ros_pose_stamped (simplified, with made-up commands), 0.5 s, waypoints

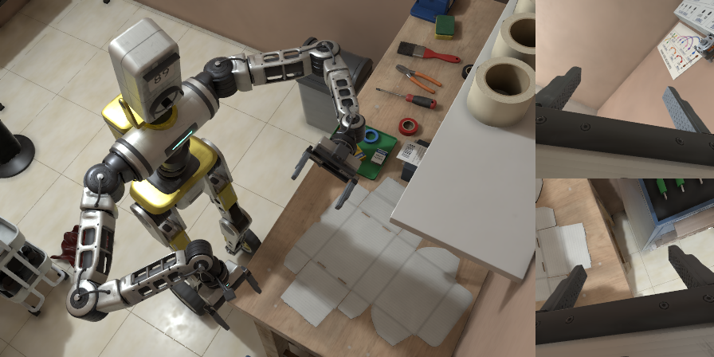R 490 -212 199, 47 0 -88, 0 -100 0, 110. L 521 65 451, 24 -96 14, 91 17 -38, 110. Base. Camera 911 -414 1560, -39 33 -86, 75 65 -9
right_pose: {position: {x: 0.4903, y: -0.2125, z: 0.1993}, orientation: {x: 0.970, y: -0.002, z: 0.242, w: 0.000}}
right_gripper: {position: 0.1100}
left_pose: {position: {x: 0.5212, y: 0.0649, z: 0.4514}, orientation: {x: 0.295, y: 0.585, z: -0.574, w: 0.490}}
left_gripper: {position: 0.1100}
base: {forward: 0.0000, left: 0.0000, turn_left: 0.000}

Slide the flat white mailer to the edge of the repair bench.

right_pose: {position: {x: 0.4907, y: -0.2126, z: 0.2004}, orientation: {x: 0.969, y: -0.001, z: 0.246, w: 0.000}}
left_pose: {position: {x: 0.5877, y: 0.0825, z: 0.4207}, orientation: {x: -0.201, y: 0.627, z: -0.683, w: 0.317}}
base: {forward: -0.0001, left: 0.0000, turn_left: 0.000}
